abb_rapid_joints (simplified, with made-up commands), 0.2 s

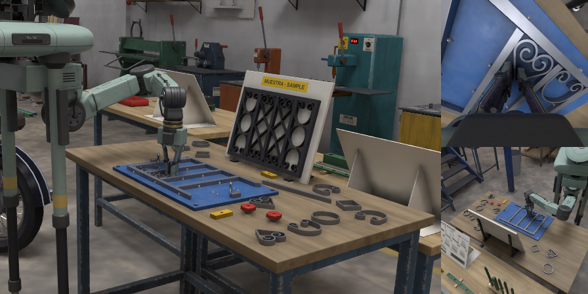R joints -1 106 84 125 -107 -85 34, 393 -342 874, -1 1 -100, -37 93 1, 10. Torso joints 618. Base. Camera -916 -1557 1359, 77 60 -22, 62 -78 4
MoveAbsJ [-1.0,106.1,84.3,125.4,-107.1,-85.5,34.0], v10, fine, tool0;
g_MoveTo 10.0;
Set_torso [618.5];
Set_base [0.0,0.0,0.0];

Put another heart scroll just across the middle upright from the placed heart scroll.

MoveAbsJ [-1.2,107.5,80.8,124.6,-109.7,-87.7,34.2], v150, fine, tool0;
